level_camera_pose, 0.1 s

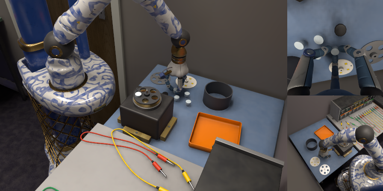R 135 729 890, 0 100 0, -18 0 98, 22, tips 0 -19 146, 16 9 147, -16 9 147. Base. Camera 1516, -1 65 76, 100 1 0
R534682472500600500482500598022t500500500i500500500m500500500 B500500500

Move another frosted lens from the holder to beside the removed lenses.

R534682472500600500482500598027t500498500i503501500m497501500
